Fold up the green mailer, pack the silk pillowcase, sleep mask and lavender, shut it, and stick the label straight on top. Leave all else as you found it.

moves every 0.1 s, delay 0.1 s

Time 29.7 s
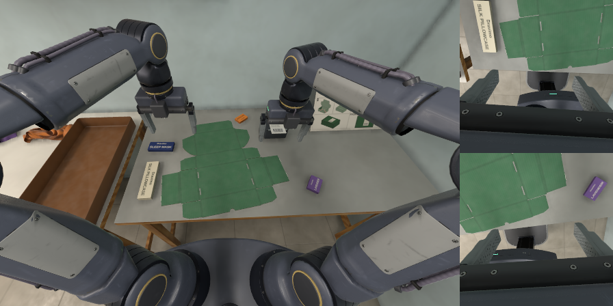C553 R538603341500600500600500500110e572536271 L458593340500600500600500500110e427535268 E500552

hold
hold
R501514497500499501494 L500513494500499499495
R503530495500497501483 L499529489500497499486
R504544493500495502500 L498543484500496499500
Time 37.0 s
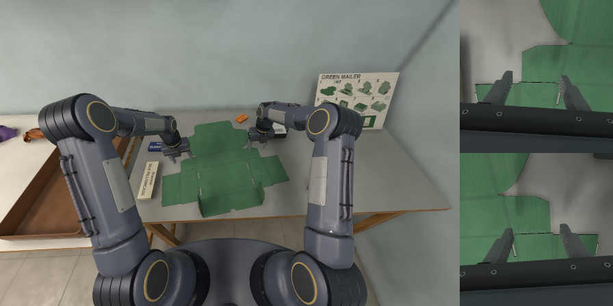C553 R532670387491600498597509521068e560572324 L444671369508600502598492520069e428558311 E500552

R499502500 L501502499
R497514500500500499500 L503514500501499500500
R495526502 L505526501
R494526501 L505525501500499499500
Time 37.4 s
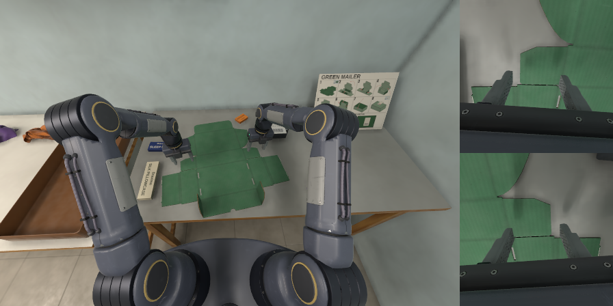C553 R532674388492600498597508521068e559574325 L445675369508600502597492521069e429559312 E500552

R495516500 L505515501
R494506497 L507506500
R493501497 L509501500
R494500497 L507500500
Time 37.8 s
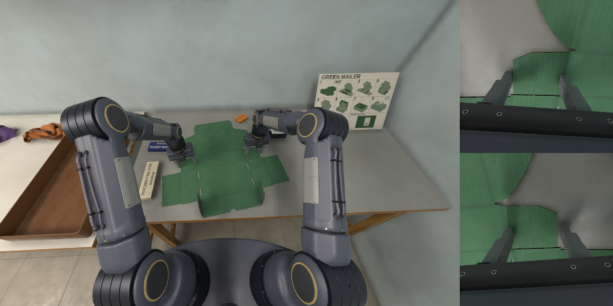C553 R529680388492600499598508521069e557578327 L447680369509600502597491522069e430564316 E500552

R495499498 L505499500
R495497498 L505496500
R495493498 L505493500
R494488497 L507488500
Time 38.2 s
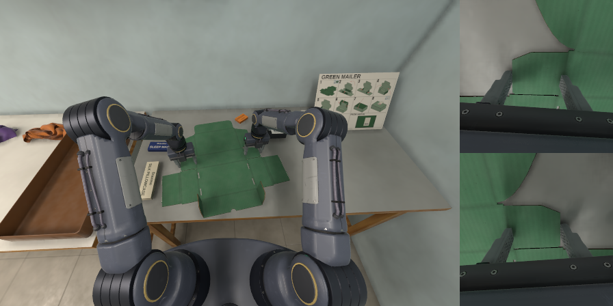C553 R529680387493600499598507520070e556578327 L447680369508600502597492522070e431564316 E500552

R492484497 L508484500
R489480497 L511480501
R486478496499499502488 L513478502501500498487
R482476495499499507500 L517476503502500494500
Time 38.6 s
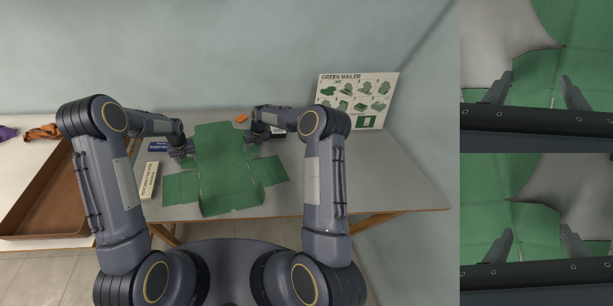C553 R528673387494600499598507521070e555575325 L449673370507600502597492522071e432561314 E500552

R479476495498500511474 L520475504503501489473
R477480494497500513500 L523479504503501487500
R472485493496499515468 L528484505503501486470
R469495492496499516500 L531495506503500484500
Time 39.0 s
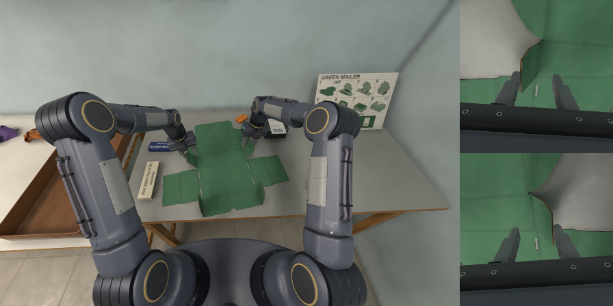C553 R521662387481598497596519520041e558571324 L455663372519598505596480521039e429557311 E500552

R470504493496499516496 L530504506503500484500
R469512492496500516500 L529511505504500484500
R472519493497500515500 L528518505504500485500
R474523493497500514500 L525525505503500486500
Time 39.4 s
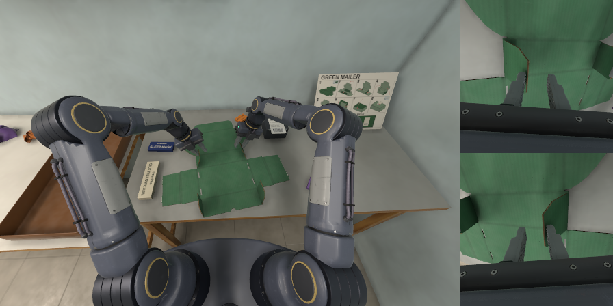C553 R509664384461592491590540519030e561574325 L467663374539592509589460520032e424559311 E500552

R477521493498500513500 L523522504503500487500
R483522494498500510500 L517522502503500490497
R487522496498500508500 L513521501502500492500
R493514498 L508514500
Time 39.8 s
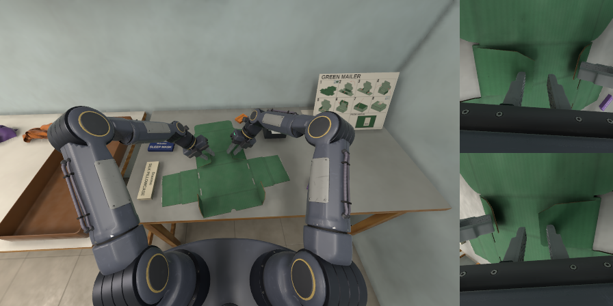C553 R500673381447584488582554518030e564583328 L476673376554583512581445518032e418570316 E500552

R498502499500500501510 L502503499501500500511
R503485499502500493500 L498484499499500507500
R507466500503500487525 L495465498497500513526
R510451501504500484500 L492451497497500516500
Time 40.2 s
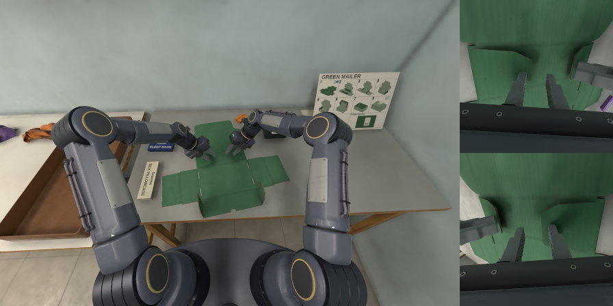C553 R500671381450586489584551518042e563584328 L477671376550586511584448519029e419571317 E500552

R513453498504500483521 L489453493496500517539
R522468487503500486500 L484468479497500514500
R532487474502500489511 L481486463497500511520
R539496467502500491500 L479495454498500510500
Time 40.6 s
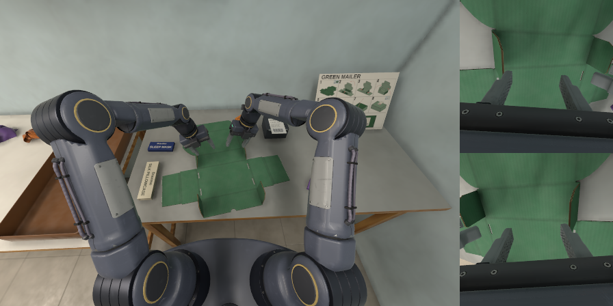C553 R507656378470595493593531520077e557567320 L471656370531595507592468520077e430555308 E500552

R540497466502500491500 L478497452498500509500
R542501470502500492500 L475501454498500508500
R541506477501499493500 L472506461498500508500
R545513488501500494500 L465513471498500506500
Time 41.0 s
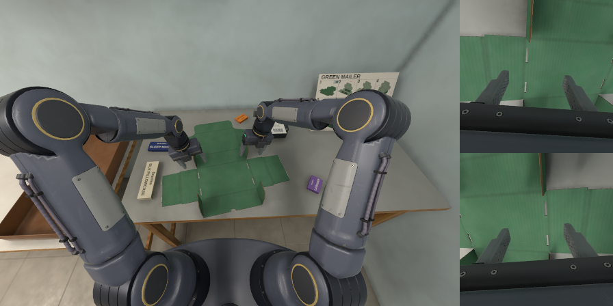C553 R524656365482598496596519521079e564556310 L461655351519598505596480521080e429545296 E500552

R545518498501500495500 L461519479498500505500
R548522502501500495500 L456522482499500504500
R546522502501500496500 L456522482499500504500
R546522502501500496500 L456522481499500504500
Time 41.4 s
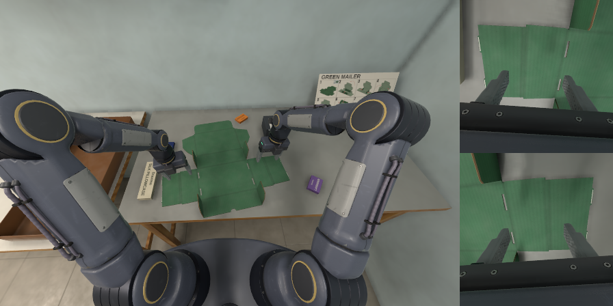C553 R544663364489599498597511521079e569555308 L444663342512599503597487521080e425544292 E500552

R543520502501500496500e517512506 L460520483499500504500
R528513501e512509504 L475512490
R510504499500500499500 L491504496
hold
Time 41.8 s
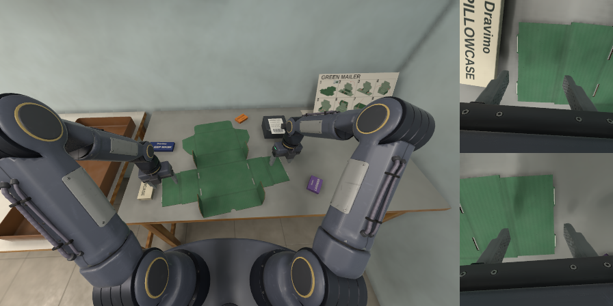C553 R558671365493600498597508521079e576559309 L430671337508600502597492522080e420547293 E500552

hold
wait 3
R500499499 L501499499
hold
hold
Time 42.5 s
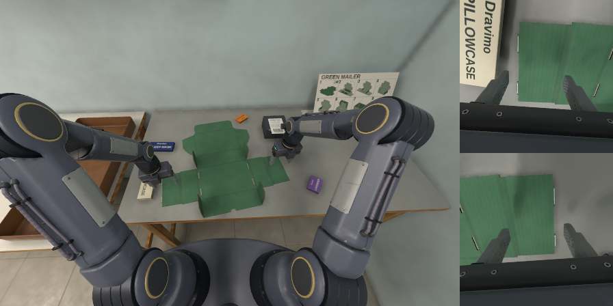C553 R558670365493600498597507521079e576559309 L431670337508600502597492522080e421547293 E500552

hold
R498514498 L502514499
R497528497500499501500 L505528499
R496527497 L505527499
R496515498 L505516499
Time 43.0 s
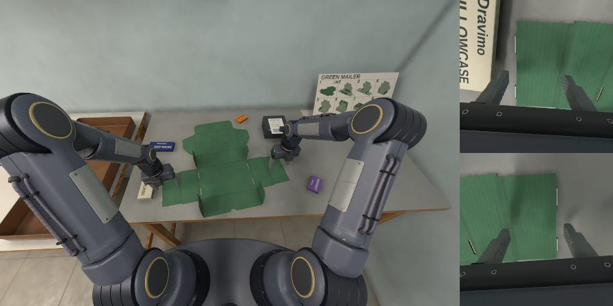C553 R557676365492600498597508522079e576562312 L432676337508600502597492522080e421550298 E500552

R494506497 L506506499
R492502497 L508501500
R493500497 L506500501
R495499498 L504499501
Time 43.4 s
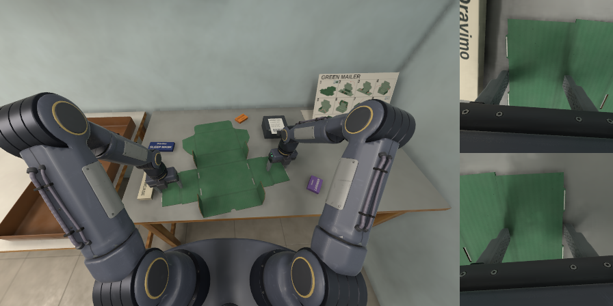C553 R555680364493600498597507522081e574564314 L434680337507600502597492522081e423552302 E500552

R495496498 L504496501
R494491498 L505491501
R492484498 L507483501
R489478497 L509478501
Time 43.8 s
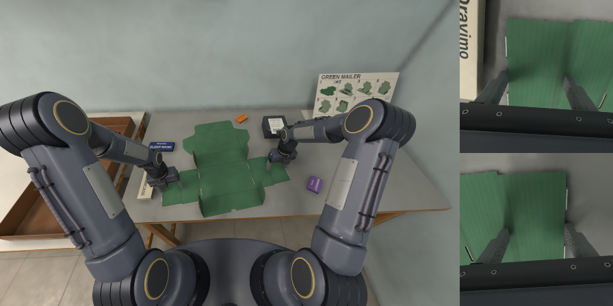C553 R555679364494600499597507522082e574563313 L434679337507600501597493522082e423551301 E500552

R485475496 L513475502501501499500
R482476495 L516476503
R479479494 L520479504e502493489
R478483494 L521482504
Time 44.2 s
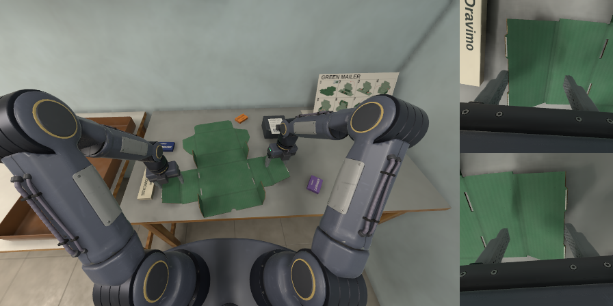C553 R552670364494600499597506522082e572558309 L437670338506600501597494522082e425546294 E500552

R484489496 L514488503
R493491498 L506490501
R501481500500500502500 L498481499
R506469499500498501506 L496469498500502499505
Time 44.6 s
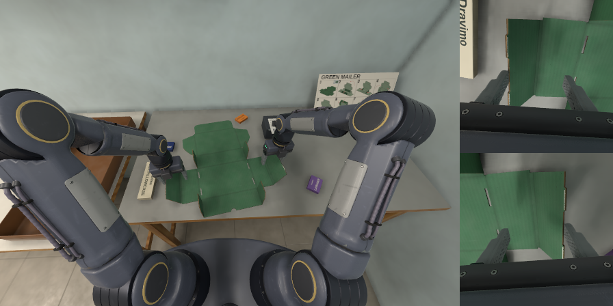C553 R547664362494600498597507522079e570555307 L442664339506600502597493521080e426544291 E500552

R503473489501488500500 L507473501502512499500
R498488479501476499511 L523486505504524499510
R495496475501470498500 L532494507505530500500
R495496475502469498513 L533495507505531500504
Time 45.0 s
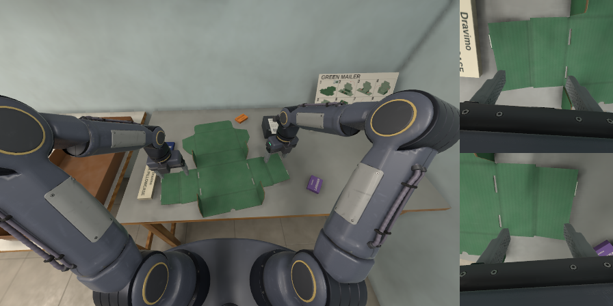C553 R548655359494600498592506538083e573550300 L445655340508600503600492504090e425541285 E500552

R495496475502469498500 L532495507505530500500
R495496475501469498505 L532495507505530499505
R494496475501470498500 L533495507505530499500
R494497475501470498500 L533496507505530499500
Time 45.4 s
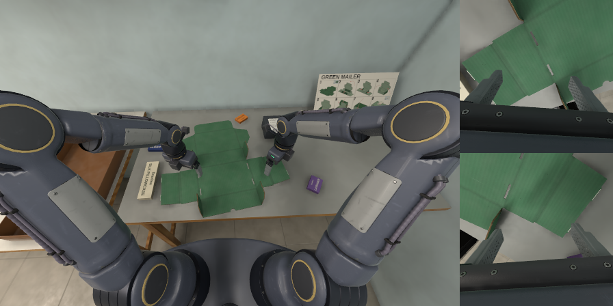C553 R546653348498600499566502575101e574546294 L459653343510599506591493460099e427542288 E500552

R491499476501470499500 L539502507505530499500
R488502478501470500500 L546510509505529498500
R486504480500472500500 L551515510505528498500
R484506480500471500500 L554517511504529497500
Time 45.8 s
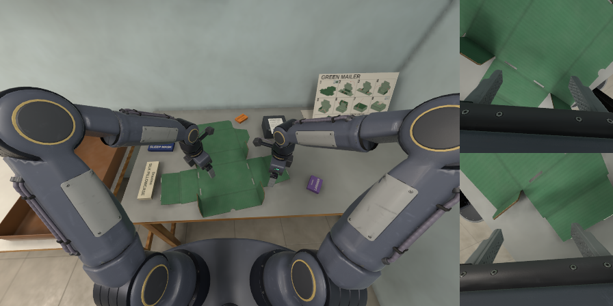C553 R542653339500600500528500596101e576544289 L475654347515599507565496425099e430545295 E500552

R484506481500472500500 L553517510504528497500
R484507481500473500500 L551519510504527497500
R488516486500481500500 L540530507503518498500
R492525492500491500500 L526539505502508499500
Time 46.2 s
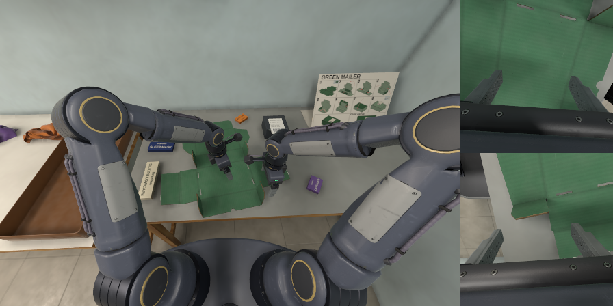C553 R535656331500600500486500599101e575544289 L498662352521598505529499404099e439554310 E500552

R495520496 L513529502501503499500
hold
L499499499
hold
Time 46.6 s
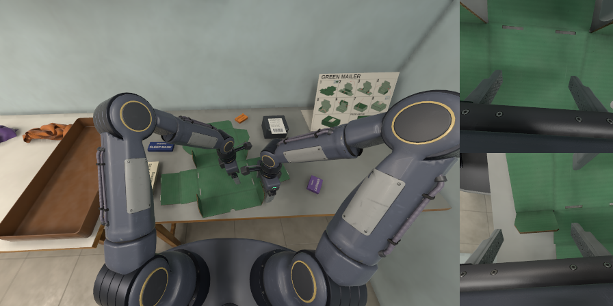C553 R533663329500600500478500598101e573547294 L505673353523597505521500402099e445562317 E500552

L499500499
hold
R500500500
hold
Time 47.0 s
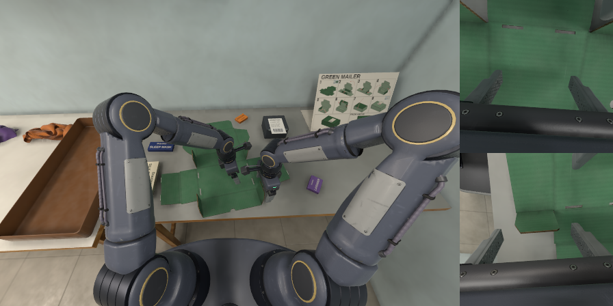C553 R533663329500600500478500598101e573547295 L505673353523597505521500402099e445562317 E500552

R500499500
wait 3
R498514500 L502514500
R497527502 L505528500
R497526505499500500500 L504528500
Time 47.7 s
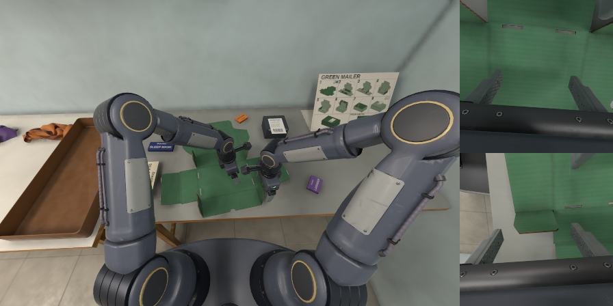C553 R533665330500600500478500598101e573548297 L505674353523597505521500402099e446563318 E500552

R498513507 L502517499
R498502508 L500512499
R498493511
R497486514
